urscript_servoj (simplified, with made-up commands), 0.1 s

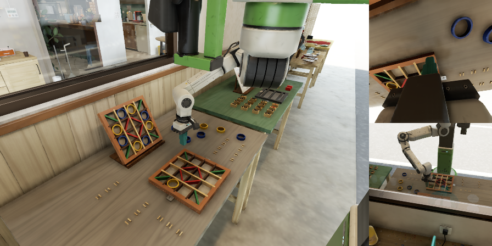R joints 65 87 -125 114 -109 60 -121, 650 -76 68, 0 0 -100, -8 -100 0, 0. Torso joints 526. Base. Camera 175 571 650, 51 -70 -51, -80 -60 2
servoj([1.1391, 1.5155, -2.1743, 1.9915, -1.8986, 1.0505, -2.1061])
rq_move(255)
set_torso([0.526])
set_base([0.000, 0.000, 0.0000])

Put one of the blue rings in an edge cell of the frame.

servoj([1.1861, 1.5409, -2.1824, 1.8827, -1.8124, 1.0018, -2.3215])
